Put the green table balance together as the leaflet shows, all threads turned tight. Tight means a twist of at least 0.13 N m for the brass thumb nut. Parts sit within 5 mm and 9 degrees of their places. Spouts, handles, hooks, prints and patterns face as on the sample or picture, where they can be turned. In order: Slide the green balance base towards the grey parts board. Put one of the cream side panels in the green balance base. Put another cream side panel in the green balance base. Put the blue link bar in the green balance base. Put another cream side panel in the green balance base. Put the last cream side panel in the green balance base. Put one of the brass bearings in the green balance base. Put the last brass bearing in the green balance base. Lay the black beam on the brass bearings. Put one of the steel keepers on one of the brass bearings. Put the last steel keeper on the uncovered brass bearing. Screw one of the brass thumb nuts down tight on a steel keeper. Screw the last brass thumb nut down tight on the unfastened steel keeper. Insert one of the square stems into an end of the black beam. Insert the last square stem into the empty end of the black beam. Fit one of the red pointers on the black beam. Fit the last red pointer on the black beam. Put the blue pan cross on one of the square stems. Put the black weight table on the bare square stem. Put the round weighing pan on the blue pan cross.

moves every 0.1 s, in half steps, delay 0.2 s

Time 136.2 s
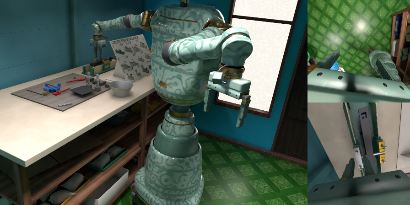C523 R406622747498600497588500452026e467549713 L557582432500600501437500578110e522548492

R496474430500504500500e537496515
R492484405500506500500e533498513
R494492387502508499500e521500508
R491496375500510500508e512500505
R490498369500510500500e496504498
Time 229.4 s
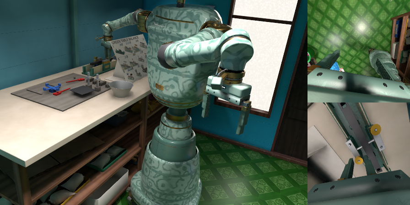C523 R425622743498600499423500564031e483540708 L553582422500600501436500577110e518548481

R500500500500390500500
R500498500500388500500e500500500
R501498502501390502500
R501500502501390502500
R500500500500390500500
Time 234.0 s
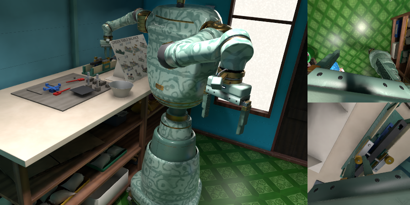C523 R425622743498600499406498466022e482539708 L553582422500600500436500577110e518548481

R501500497500608500500
R501498497498610501500
R501498497498610501500e503506501
R501498497498604501500
R501498497500584500500
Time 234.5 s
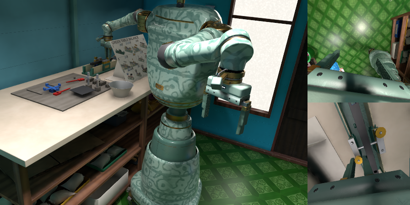C523 R425622743498600499426499567022e483540709 L553582422500600501436500577110e518548481

R499498498500564500500
R501498497498552501500
R502500499498548501505
R502500499500532500500e503508501
hold
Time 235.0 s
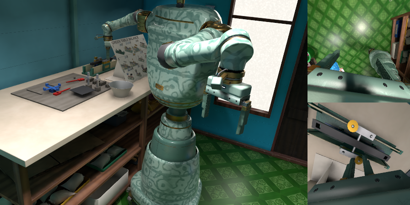C523 R425622743498600499486501599023e483540709 L553582422500600500436500577110e518548481

hold
hold
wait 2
R502498499498524501500
R501500497498542501500
R501500497500536500500
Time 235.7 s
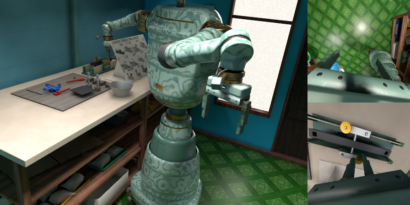C523 R425622743498600499500501600023e483541709 L553582422500600501436500577110e518548481

hold
hold
hold
R500500500500500500500
hold
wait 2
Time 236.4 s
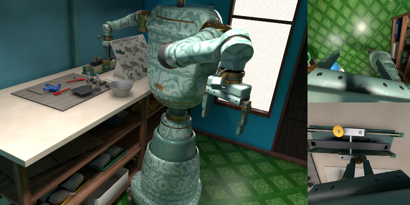C523 R425622743498600499522501598023e484541709 L553582422500600501436500577110e518548481

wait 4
R500500500500500500510
R500500500500500500508
hold
hold
R501498502500490500500
R502498499500452500500
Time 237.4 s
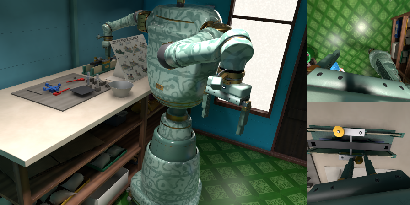C523 R425622743498600499521501598031e484541709 L553582422500600501436500577110e518548481

R501498497500414500500
R502500499500396500500
R500500500499394498500e499502498
R501500502499392498500
R500500500500392500500
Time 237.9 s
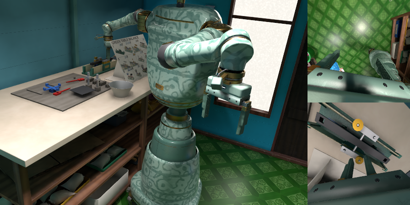C523 R425622743498600499471500596031e483540709 L553582422500600501436500577110e518548481

R500498500500392500500
R500498500500392500500
R500500500500394500500e500500500
R503500501500394500500
R503500501500394500500
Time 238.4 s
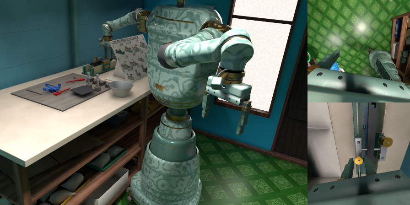C523 R425622743498600499402499520031e482539708 L553582422500600501436500577110e518548481

R501498502500392500500e500500500
R500498500500394500500
R500500500500392500500
R500500500500392500500
R500500500500394500500e500500500
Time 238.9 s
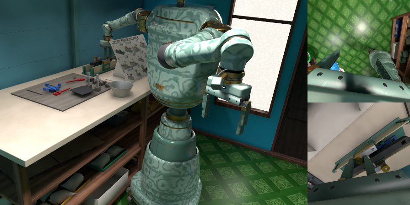C523 R425622743498600499428498431031e482539708 L553582422500600501436500577110e518548481

R500500500500394500500
R500500500500402500500
R500498500500440500500
R500498500500478500500
hold
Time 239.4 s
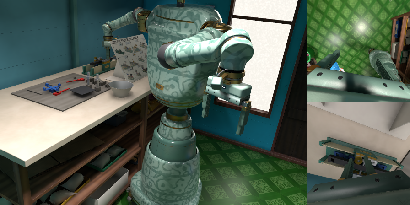C523 R425622743498600499504499400031e482538708 L553582422500600501436500577110e518548481

R501500502500500500489
hold
hold
hold
R502500499500510500496
R502500499500548500500e503504501
